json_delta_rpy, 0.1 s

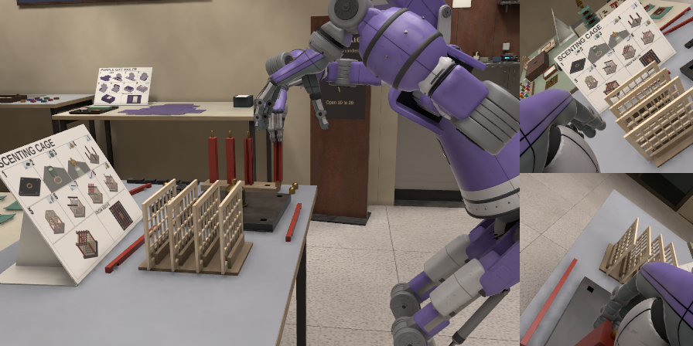R 486 -57 203, 0 -1 -100, 5 100 -1, 20, tips 15 28 125, 24 63 126, 6 64 125, -10 42 58. L 368 440 325, 0 0 -100, -100 0 0, 96, tips 15 12 123, 21 -106 124, 4 -106 125, -13 -107 122. Base. Camera 222 1402 481, 21 -95 -25, -98 -21 -2

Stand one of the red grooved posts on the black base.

{"right": {"position": {"x": -0.4, "y": 0.4, "z": -4.3}, "grip": 0.06}}
